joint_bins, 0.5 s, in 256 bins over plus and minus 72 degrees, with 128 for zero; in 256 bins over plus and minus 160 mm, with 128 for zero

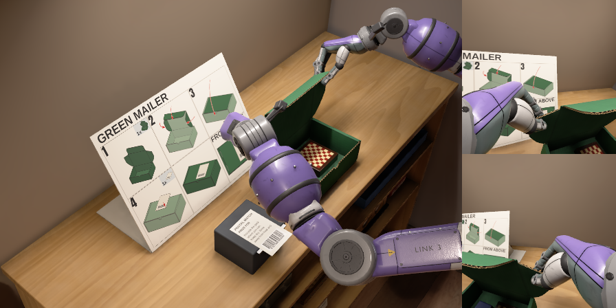R joints 77 40 -28 80 70 -63 33, 659 -202 181, 5 64 -77, 100 -8 0, 1, tips 15 38 125, 21 53 126, 4 54 125, -13 53 122. L joints 87 29 -41 71 71 -59 32, 681 87 182, -5 -64 -76, -100 7 0, 0, tips 15 -39 125, 21 -54 126, 4 -54 125, -13 -53 122. Torso joints 411. Base. Camera 150 934 1035, 42 -60 -68, -82 -58 0

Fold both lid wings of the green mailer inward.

113 132 130 159 86 130 190 0 130 145 120 127 119 124 129 125 126 128 126 127 115 134 128 161 82 129 195 0 130 110 120 127 138 125 128 130 126 129 129 127 128 128 128 128
